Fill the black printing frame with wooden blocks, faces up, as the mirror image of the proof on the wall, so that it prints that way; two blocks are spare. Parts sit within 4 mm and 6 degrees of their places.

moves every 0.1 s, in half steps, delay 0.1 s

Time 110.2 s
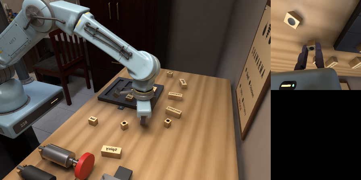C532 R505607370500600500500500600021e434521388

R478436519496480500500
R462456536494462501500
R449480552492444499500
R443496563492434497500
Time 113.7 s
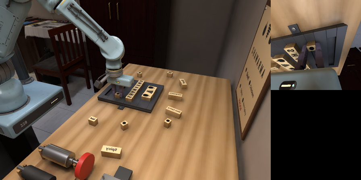C532 R478607407500600499408500539021e418501397

hold
hold
R500498500
R498494500
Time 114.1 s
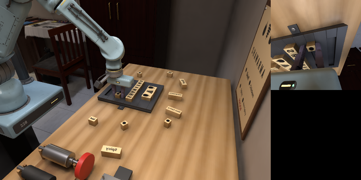C532 R478607407500600499408500539028e418501397

R496486500
R498476500498498500500
R504466500496492500500
R522470498492474503500
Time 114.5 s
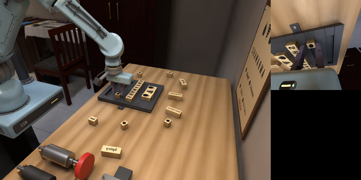C532 R478603407499600498407500537028e416500397

R539478492488454503540
R567490488480434504540
R589496488476420501540
R610500494473414497500
